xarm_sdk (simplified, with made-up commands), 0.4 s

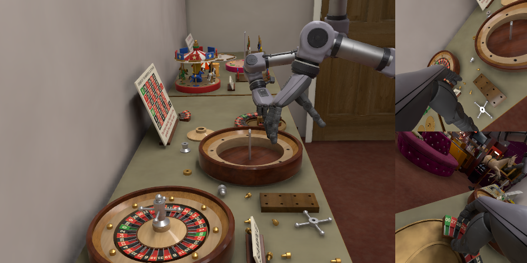R 256 -202 45, -4 8 -100, -38 92 9, 40, tips 15 19 124, 23 73 125, 5 73 125, -12 43 55, -28 40 51. L 240 333 230, -32 21 -93, -94 4 33, 96, tips 15 12 123, 26 -105 124, 5 -106 125, -16 -106 122, -40 -102 103. Base. Camera 392 1213 592, 10 -92 -38, -100 -9 -5
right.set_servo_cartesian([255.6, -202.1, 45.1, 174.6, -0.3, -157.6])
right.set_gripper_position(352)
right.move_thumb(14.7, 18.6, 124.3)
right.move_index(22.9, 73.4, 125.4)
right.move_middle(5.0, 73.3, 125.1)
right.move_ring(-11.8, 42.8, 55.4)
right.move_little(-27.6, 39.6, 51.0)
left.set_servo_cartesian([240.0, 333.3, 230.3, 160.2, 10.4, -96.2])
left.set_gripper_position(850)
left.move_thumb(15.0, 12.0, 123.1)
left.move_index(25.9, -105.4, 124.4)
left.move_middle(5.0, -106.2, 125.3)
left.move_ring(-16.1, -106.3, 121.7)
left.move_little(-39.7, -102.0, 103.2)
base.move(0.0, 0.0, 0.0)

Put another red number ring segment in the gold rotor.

right.set_servo_cartesian([254.8, -202.9, 33.3, 175.3, -0.7, -156.4])
right.set_gripper_position(224)
right.move_thumb(15.8, 32.7, 122.1)
right.move_index(21.9, 65.9, 124.2)
right.move_middle(5.0, 65.7, 123.1)
right.move_ring(-11.6, 42.0, 56.0)
right.move_little(-27.4, 39.7, 50.9)
left.set_servo_cartesian([240.1, 333.4, 230.3, 160.2, 10.4, -96.2])
left.move_thumb(15.0, 11.9, 123.1)
base.move(0.0, 0.1, 0.0)
